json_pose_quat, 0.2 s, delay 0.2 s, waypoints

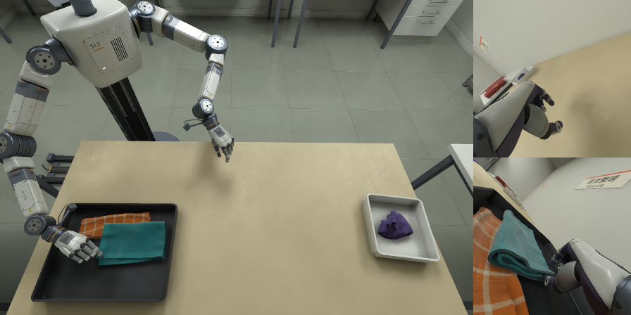R 654 -509 39, 63 11 -77, 69 38 62, 10, tips 15 29 124, 15 64 125, 6 44 74, -10 40 66, -21 39 60. L 704 86 111, 28 -12 -95, -96 0 -28, 22, tips 15 -21 124, 15 -73 125, 7 -43 74, -10 -40 66, -21 -39 60. Base. Camera 1132 -286 992, -37 39 -84, 71 70 2
{"right": {"position": [0.654, -0.509, 0.039], "rotation": [0.250, 0.509, 0.791, 0.230], "gripper": 0.010, "thumb": [0.015, 0.029, 0.124], "index": [0.015, 0.064, 0.125], "middle": [0.006, 0.044, 0.074], "ring": [-0.010, 0.040, 0.066], "little": [-0.021, 0.039, 0.060]}, "left": {"position": [0.704, 0.086, 0.111], "rotation": [0.057, -0.694, 0.704, -0.140], "gripper": 0.022, "thumb": [0.015, -0.021, 0.124], "index": [0.015, -0.073, 0.125], "middle": [0.007, -0.043, 0.074], "ring": [-0.010, -0.040, 0.066], "little": [-0.021, -0.039, 0.060]}, "base": [0.000, 0.000, 0.000]}

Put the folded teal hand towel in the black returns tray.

{"right": {"position": [0.662, -0.503, 0.044], "middle": [0.006, 0.043, 0.074], "ring": [-0.010, 0.040, 0.065], "little": [-0.021, 0.039, 0.059]}, "left": {"position": [0.704, 0.086, 0.112], "rotation": [0.057, -0.693, 0.704, -0.142], "index": [0.015, -0.072, 0.125], "middle": [0.006, -0.043, 0.074]}}
